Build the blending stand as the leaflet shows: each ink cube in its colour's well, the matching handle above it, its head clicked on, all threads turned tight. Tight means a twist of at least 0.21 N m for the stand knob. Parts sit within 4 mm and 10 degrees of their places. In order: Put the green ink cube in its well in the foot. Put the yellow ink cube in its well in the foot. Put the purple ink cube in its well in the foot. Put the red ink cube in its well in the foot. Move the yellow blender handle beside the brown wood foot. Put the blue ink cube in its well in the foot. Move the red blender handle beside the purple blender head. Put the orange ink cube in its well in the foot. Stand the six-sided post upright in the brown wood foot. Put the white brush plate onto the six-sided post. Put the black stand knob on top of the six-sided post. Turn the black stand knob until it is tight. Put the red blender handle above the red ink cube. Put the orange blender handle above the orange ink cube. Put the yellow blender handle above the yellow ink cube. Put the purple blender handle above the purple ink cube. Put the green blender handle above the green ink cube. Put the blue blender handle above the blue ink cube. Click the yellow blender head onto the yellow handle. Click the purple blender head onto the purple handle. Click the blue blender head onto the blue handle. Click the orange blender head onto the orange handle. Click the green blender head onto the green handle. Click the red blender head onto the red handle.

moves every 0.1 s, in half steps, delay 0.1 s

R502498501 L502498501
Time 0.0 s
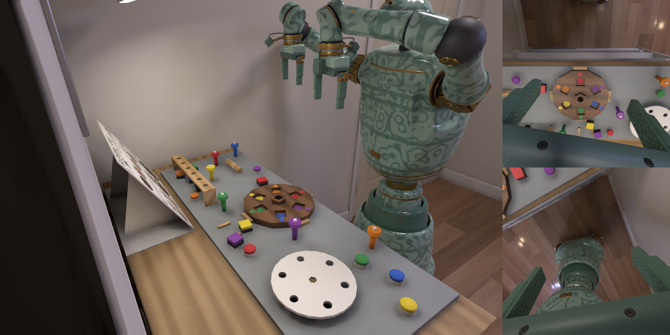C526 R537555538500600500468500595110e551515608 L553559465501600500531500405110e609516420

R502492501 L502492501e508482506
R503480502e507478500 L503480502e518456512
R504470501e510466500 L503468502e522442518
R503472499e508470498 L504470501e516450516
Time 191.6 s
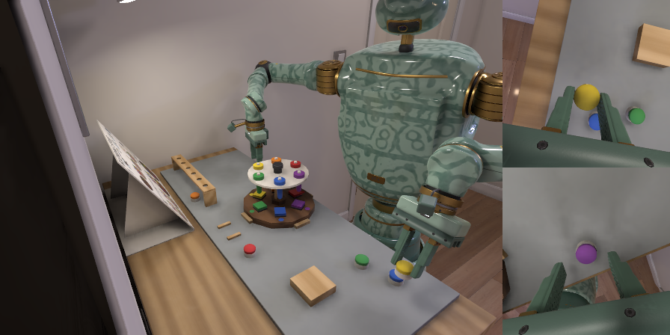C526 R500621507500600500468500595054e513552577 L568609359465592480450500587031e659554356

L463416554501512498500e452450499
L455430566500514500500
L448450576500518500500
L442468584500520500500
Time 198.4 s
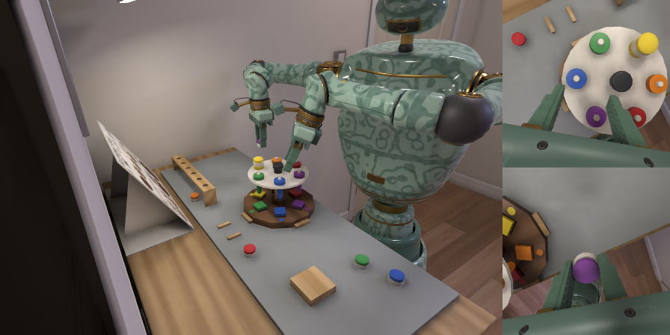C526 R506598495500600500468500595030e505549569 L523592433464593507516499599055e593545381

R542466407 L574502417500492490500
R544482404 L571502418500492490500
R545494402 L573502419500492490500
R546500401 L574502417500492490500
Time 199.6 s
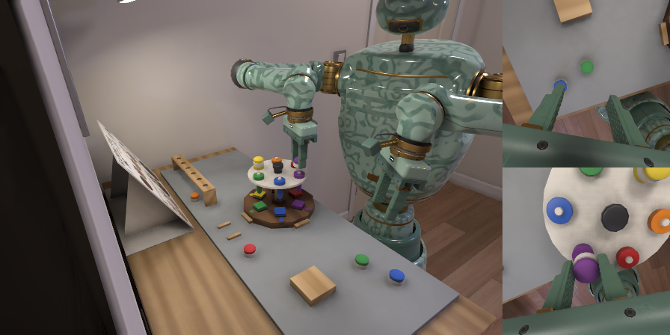C526 R530594441500600501468499595030e494540503 L568596382481598501499499600055e644544356

R500504500 L537586460499494494500
L529592469499494494500
L520586478
L510570485499498497500
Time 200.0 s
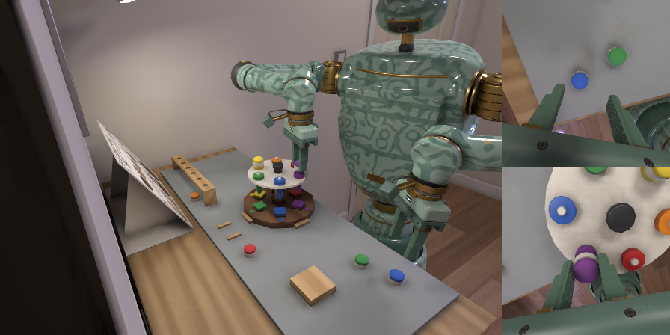C526 R531595440500600500468500595030e494542502 L575615374486599500495499600055e653554356

L505544493
L501520498
hold
hold
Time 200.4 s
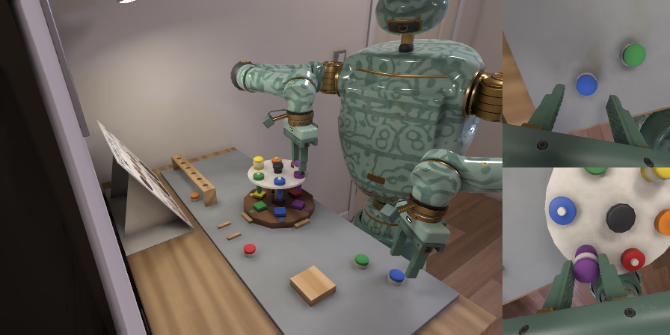C526 R530595440500600500468500595030e494542502 L576623372487599500494499600055e654559356

hold
hold
hold
R501500503
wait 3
R500504500 L497518501497500501500
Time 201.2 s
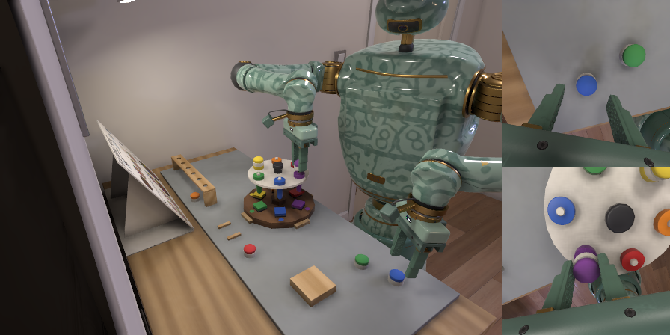C526 R530595440500600500468500595030e494542503 L576623372486599500494500600055e654559356

R501510498 L496538499
R501514498 L494544501
R500514500 L497538501
R502512501 L497526501
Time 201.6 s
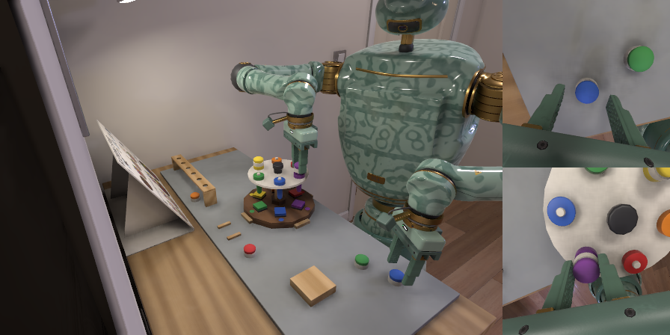C526 R530597440500600500468500595030e493543502 L575629372486599499494501600055e652562357

R502512501 L497514501
R502516501 L499506502
R499520502
R498518503 L500500500
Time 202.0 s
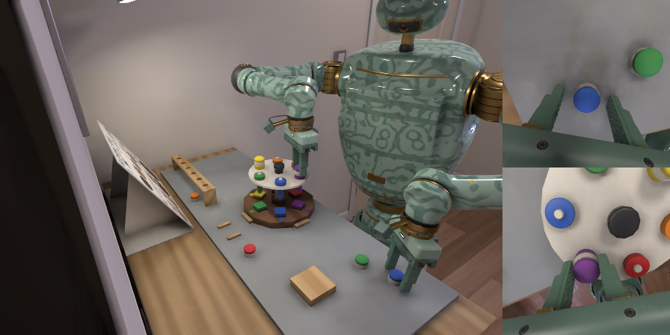C526 R531599440500600500468500595030e493544502 L575633372486599499494501600055e652564357

hold
R495516504
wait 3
L497500501
L494500501
hold
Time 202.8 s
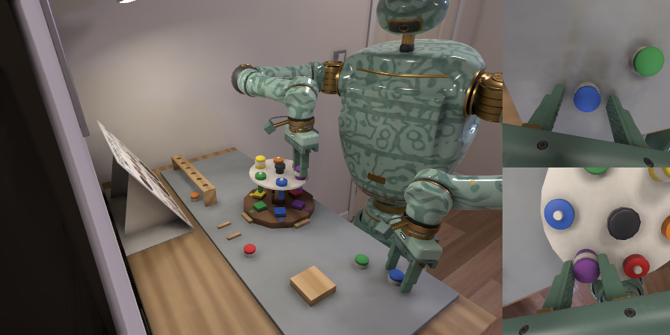C526 R531599439500600499468501595030e493545502 L575633372486599499494501600055e652564357

hold
hold
R495522504
R495526504
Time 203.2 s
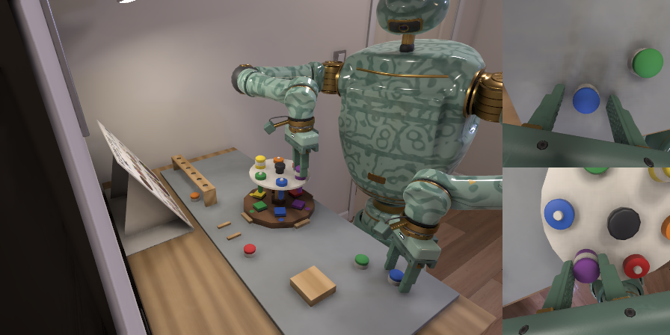C526 R531599439500600499468501595030e493545502 L574633372486599499494501600055e651565357

hold
hold
hold
R492514504
R491506506
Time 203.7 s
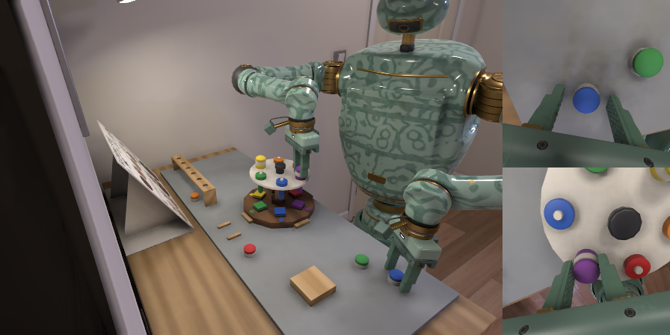C526 R531600439500600500468500595031e493545502 L574633372486599499494501600055e651565357

R494498505
R495492504
R498492503
R501494503
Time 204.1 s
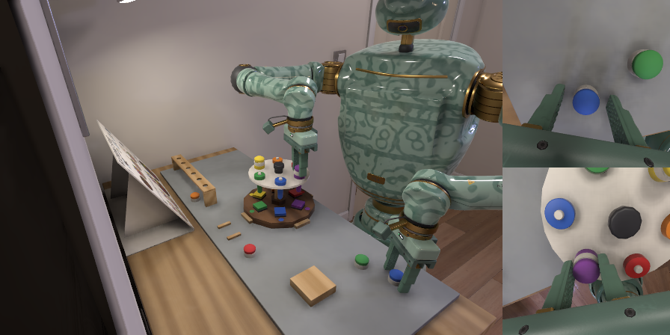C526 R530599440501600500468500595030e493544502 L574633372486599499494501600055e651565357

hold
hold
R502500501500500500516 L502500501500500500465
hold
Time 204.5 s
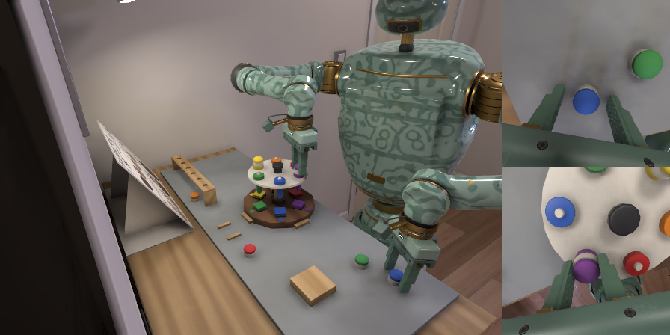C526 R530598440500600500468500595030e493543503 L574633372486599499494501600055e651564357

hold
hold
R500496500 L500496500
R500474500 L499476502
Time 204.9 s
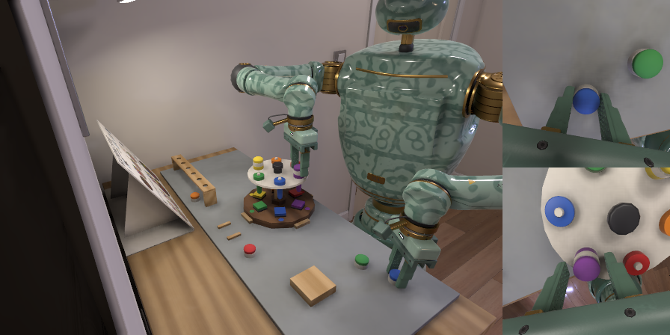C526 R531598440500600500468500595046e493543503 L574633372486599499494501600031e651564357

R494452501500500500507 L497452505
R472444510501498498500 L488426514e487458494
R441450518502494497500 L481408521e477448494
R414470523501492496500 L476400527e471444497
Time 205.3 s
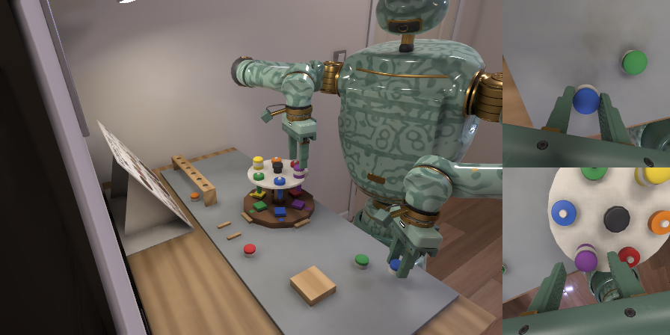C526 R528590441500600500467500595053e494538505 L573624373486599498494501600031e650560356

R400488526502492497500 L474400531
R396500528502492497500 L466408539
R396500528502492497500 L456418547
R392502530502492497500e495522535 L443436558
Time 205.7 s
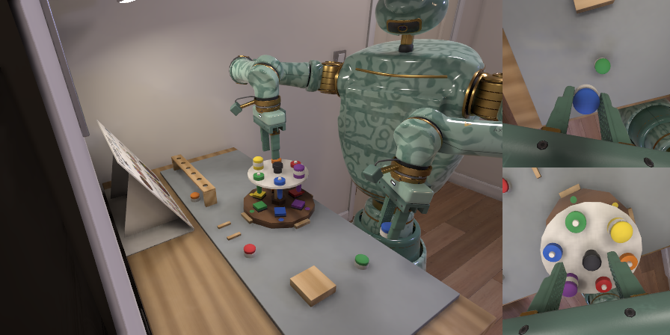C526 R508586446504600502462500592053e492539515 L567603379486599498494501600031e643548356

R392500530502492497500e496522519 L435454567
R396502528502492497500 L430474573
R396502528503492499500 L428488577502500501500
R394504527503492499500 L427498578
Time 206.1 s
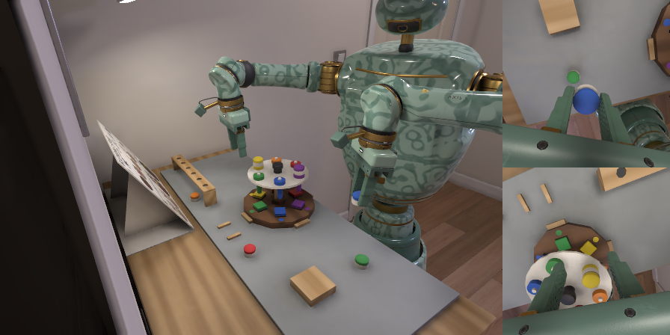C526 R485586452507600503456500590053e491543521 L554593393487599498494501600031e626540361

R396510528501492498500 L426500576
R403530525502490497500 L426500576
R411550524504490498500 L425500577
R429574519503492499500 L425500577
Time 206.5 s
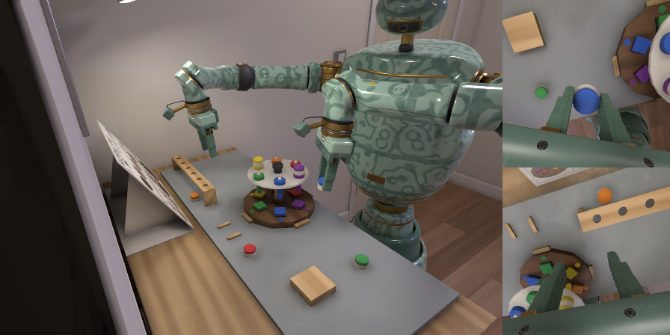C526 R463589457510599505451500587053e491546518 L538593409487599499494500600031e606538371

R444590515502494501500 L426500576
R456600511502496501500 L430500573
R467598509500496500500 L437502566e444502571
R479586505 L454514546e462508552
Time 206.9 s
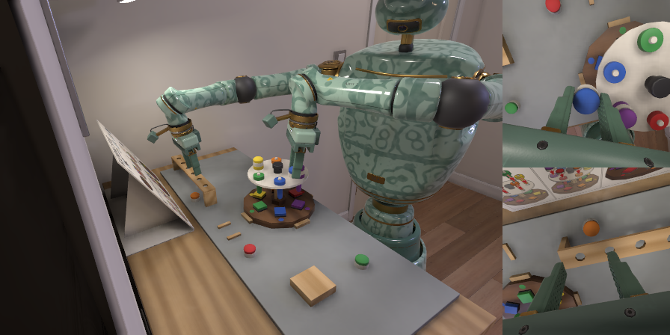C526 R450607461512599507447500585053e491556511 L523593426487599499494501600031e590538386

R489566505 L473522525
R497536501501498503500 L490518508
L499506502
hold
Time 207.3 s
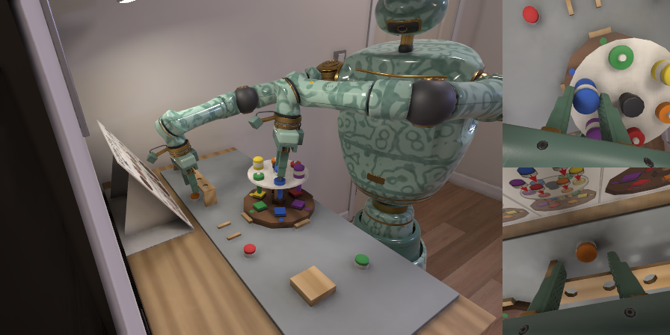C526 R447621462512599507445500584053e493563508 L516596433487599499494500600031e584540394

hold
hold
hold
L503500499
L504500498
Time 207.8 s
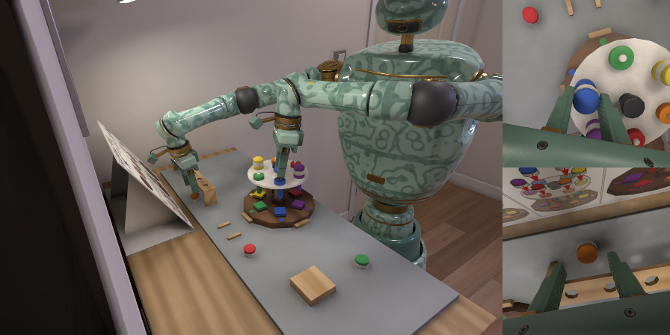C526 R447621462511599508445500584053e493563508 L516596433486599499494500600031e584540394

hold
hold
hold
R501516503 L499506502
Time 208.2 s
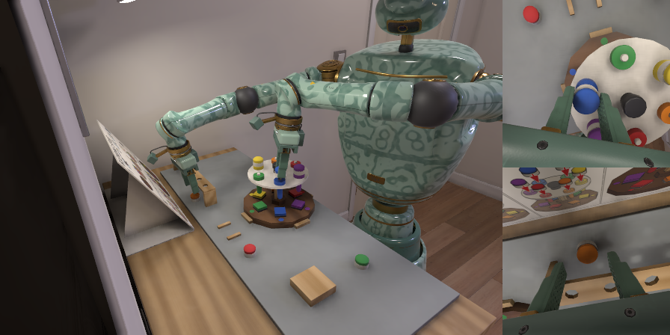C526 R447621462511599508445500584053e493563508 L516596432486599499494500600031e585540393

R502536504501500498500 L498512503
R504544505 L499516502
R505540503 L500514500
R506526502 L500514500
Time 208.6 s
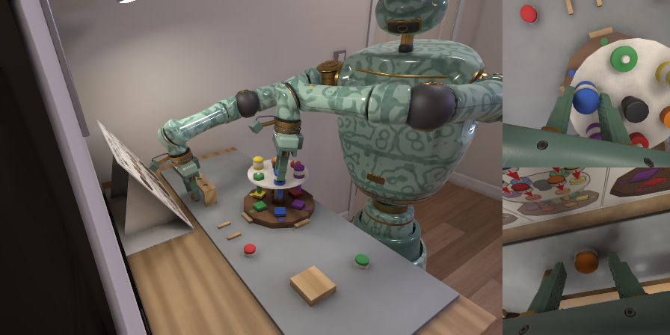C526 R447628462512599508445500584053e493566507 L516599432486599499494500600031e584542394

R504516501 L502516501
R502506501 L501520503
L499526504
L500526507
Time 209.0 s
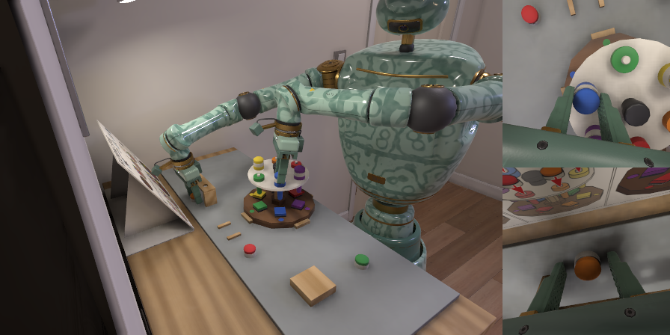C526 R448631462512599508445500584053e494568507 L515600431485599498494501600031e584543393

hold
hold
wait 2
R497500501
R496500502
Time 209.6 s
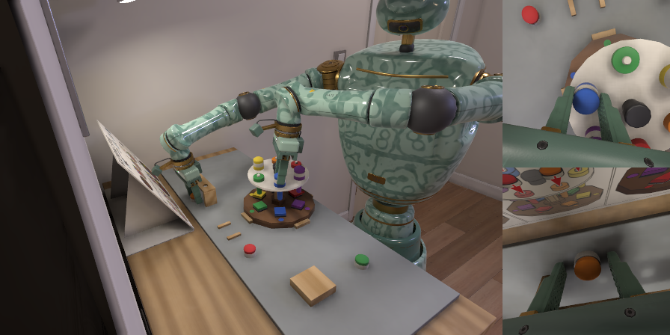C526 R448631462512599508445500584053e494568507 L515601431485599498494501600031e584544393

hold
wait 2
L502514511
L502506511
L502498511
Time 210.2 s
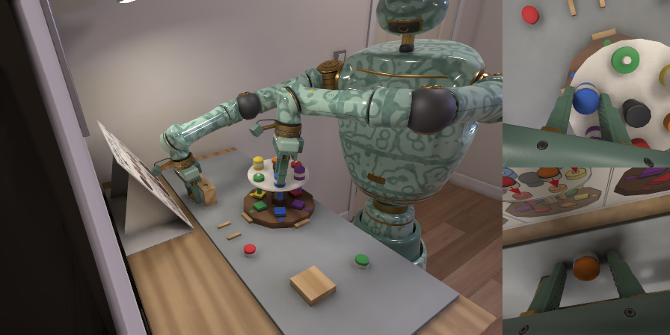C526 R448631463512599508445500584053e494568507 L515601431485599498494501600031e584543393

L502494508503500499500
L503494507
L505496503
hold
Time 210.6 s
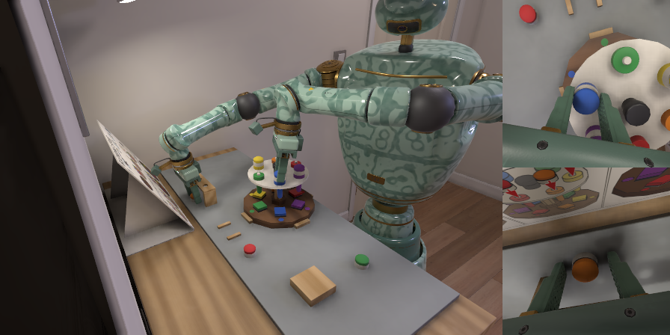C526 R447631463512599508445500584053e494568507 L515600433486599499494500600031e584543394

hold
hold
R502500501500500500466 L502498501500500500515
hold
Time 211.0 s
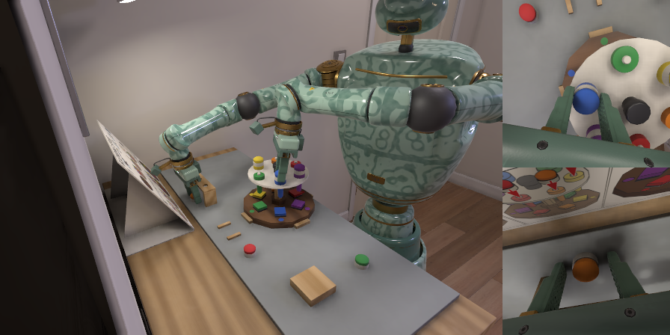C526 R447631463512599508445500584053e494568507 L516600433486599499494500600031e584543393

L500500500
L500500500
R495490494 L503488499
R484472481 L504466501
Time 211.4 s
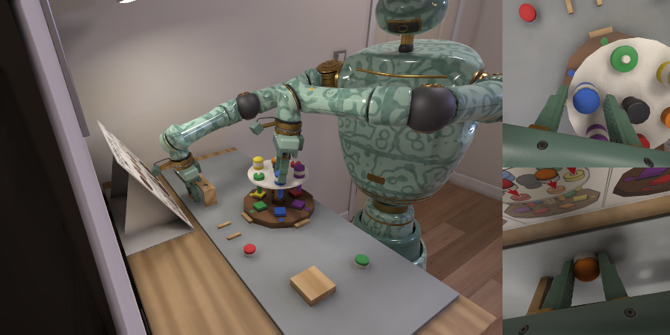C526 R448631463512599508445500584031e494568507 L516600433486599499494500600046e584543393

R484444477 L514448490499498502508
R491416484 L531442475499496504500
R503400495 L550454459498494506500
R517394500 L566476443497492508500e566474429
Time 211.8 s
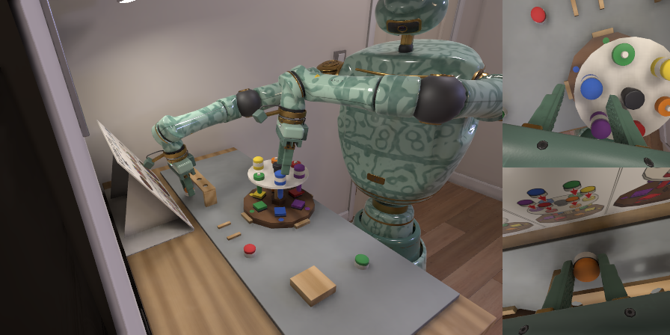C526 R445621459512599508445500584031e494562501 L519590430484599499492500600054e588537390

R529396503 L575494433498490511500e578484422
R539396503 L578500430498488511500
R554408503498500499500 L579502431499490509500
R571422505 L578500430499490509500
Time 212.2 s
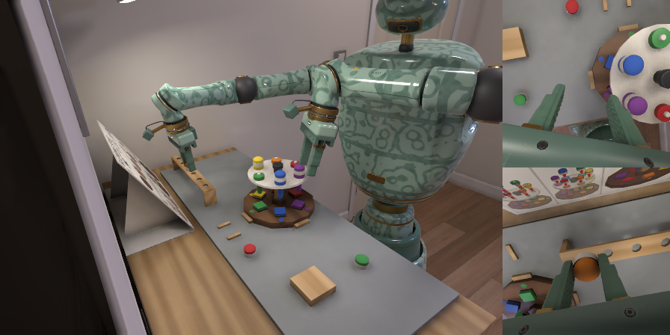C526 R450599459511599508445499583031e492553509 L533587417477597495485501599054e603533374

R589446508 L576504431498488511500
R602470510 L576512431496488509500
R610490510 L573530436496490509500
R611498508 L565550440499490509500
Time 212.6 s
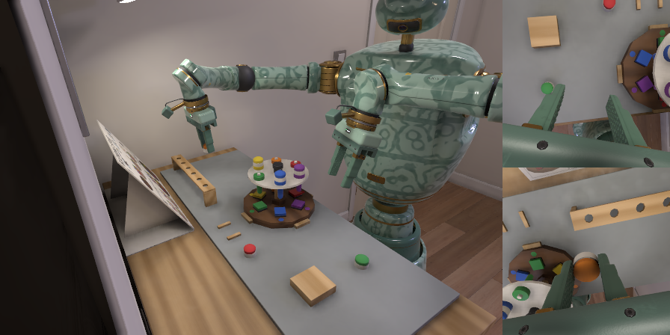C526 R467586461510599507445500583031e491546522 L549588402470595492477501597054e624535362

R611500508 L554568450500492507500
R614500508 L542584461498494506500
R614500508 L532592471498494506500
R611500508 L527592475498494506500
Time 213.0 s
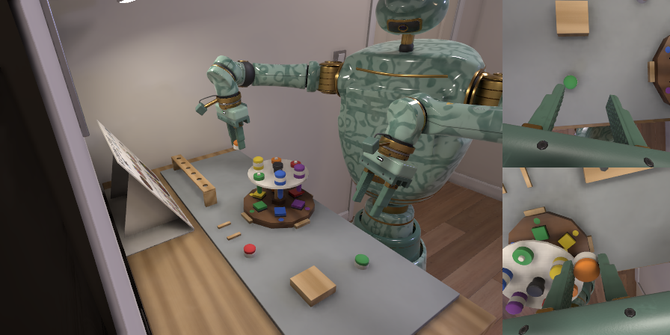C526 R490586463510599507445500583031e491544530 L561602391464593489472500596054e640547356

R601508509 L519584479499496504500
R589522508 L507568486499496504500
R564534505 L500544493499498502500
R534542504 L499518497
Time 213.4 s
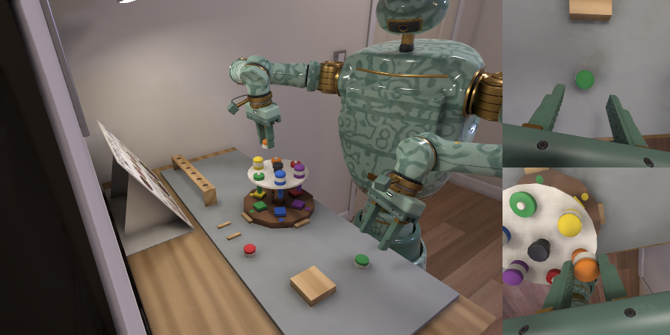C526 R511588464510599507445500583031e491543531 L565619387461591488468499595054e647559356

R512534501
R503518499
hold
R502500501 L500500500
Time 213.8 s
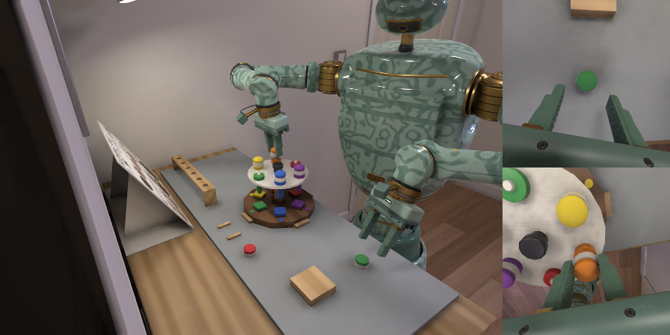C526 R515595465511599507445500584031e491547530 L565622387461591487468500595054e647560356

hold
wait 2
R503498499 L499498502
hold
hold
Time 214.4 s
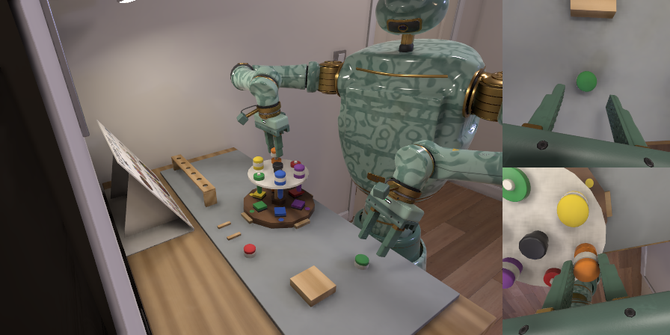C526 R516595464511599507445500583031e491547530 L564622387461591487468500595054e647560356

hold
R500506500 L494516498
R499514502 L485532494
R501516503 L481540492
R501514503 L485538494
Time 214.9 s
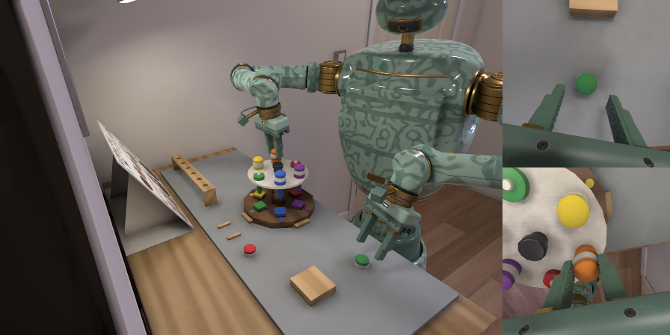C526 R516596465511599507445500583031e491547530 L563625386461591487468500595054e646562357

R502514501 L491528496
R502516501 L494516498
R500522500e500522500
R499526497 L498502499
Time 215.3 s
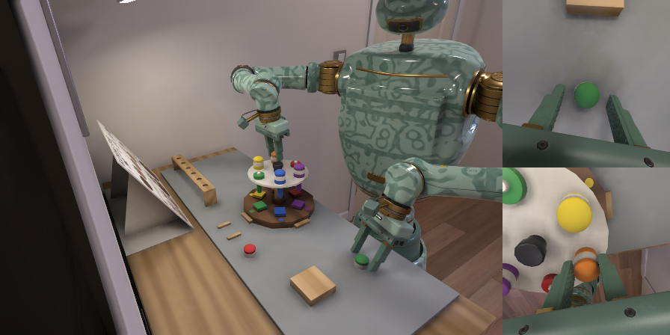C526 R516598465511599507445500583031e491549531 L560631385461591487468500595054e643566358

R498526496
hold
R499520494
hold
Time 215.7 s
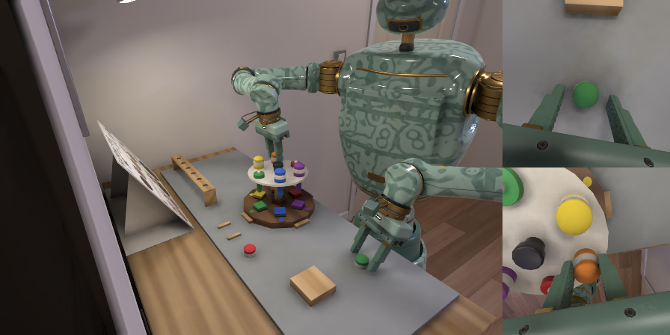C526 R516599466512599508445500583031e491550531 L560632386461591487468500595054e643566358

hold
hold
L498502496
L497502493
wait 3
R497512493
R497504493
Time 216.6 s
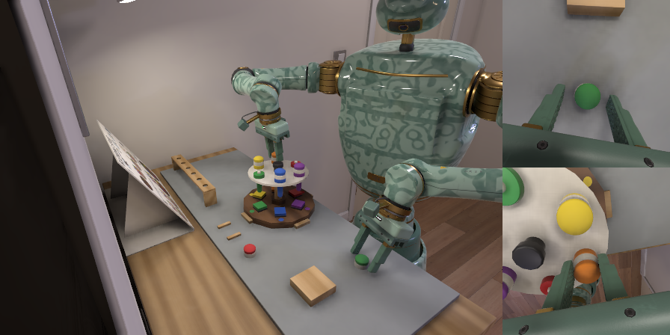C526 R516599466512599508445500583031e491550531 L560632385461591487468500595054e644566358

R500496493
R501492496
R501492498
hold
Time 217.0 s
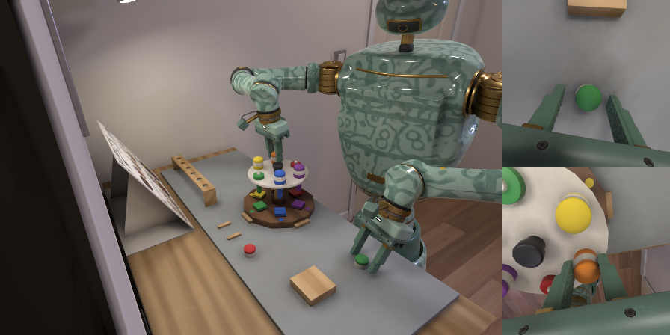C526 R516599464511599508445500583031e491550530 L560632384461591487468500595054e644566358

R502498501
R503498499500500500515 L500500500500500500466
hold
R500500500
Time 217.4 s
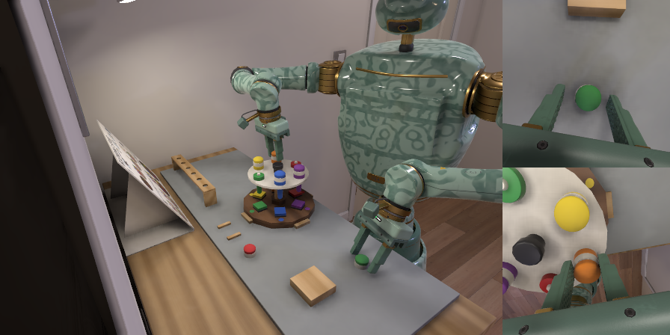C526 R516598465511599507445500583045e491549530 L560632384461591487468500595049e644566358

hold
R500496500 L501496503
R500474500 L498476503
R495452504 L494450505
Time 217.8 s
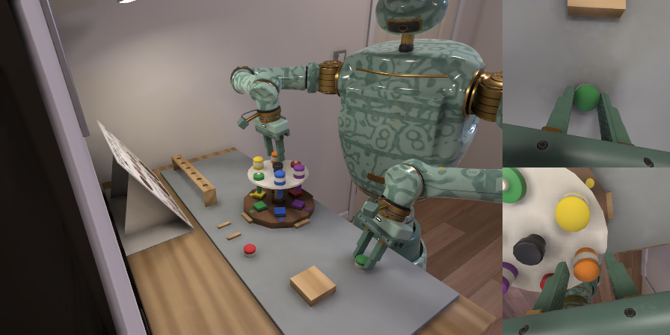C526 R516598464511599507445500583046e491549530 L560632385461591487468500595031e643566358

R475444519 L487424513500504500500
R452450538501502498500 L480408522500508500500
R433470556 L474398528499510497500
R423490566502500497500 L472398530499510497500e462432503
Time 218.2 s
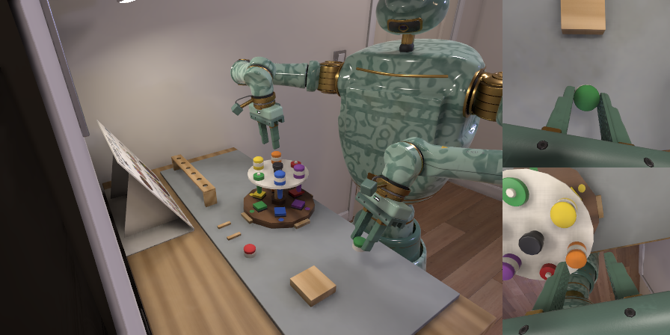C526 R510587468512599507445500584046e492543535 L557617387461591488471500596031e641558357

R418500570 L466404535501512498500e458434508
R414502572 L459410542500512500500
R415500570503500499500 L447424553500514500500
R419500568 L435440562500518500500
